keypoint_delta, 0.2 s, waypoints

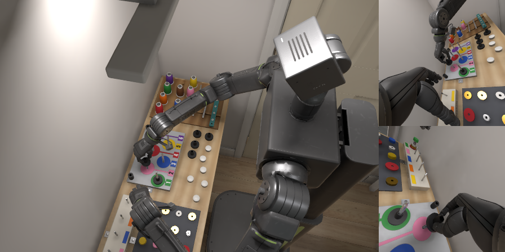R -181 1106 572, 0 100 0, -89 0 -46, 5, tips 14 26 104, 13 50 105, 6 38 53, -8 35 47, -18 35 43. L -144 1005 354, 0 100 0, 39 0 -92, 81, tips 13 10 103, 18 -89 104, 3 -89 105, -11 -90 102, -24 -88 86. Base. Camera 1201, 0 83 56, 100 0 0

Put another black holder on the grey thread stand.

R501539500495500497504499502t500512496i501490496m500500500r499501500l500499501 L500500500 B500500500
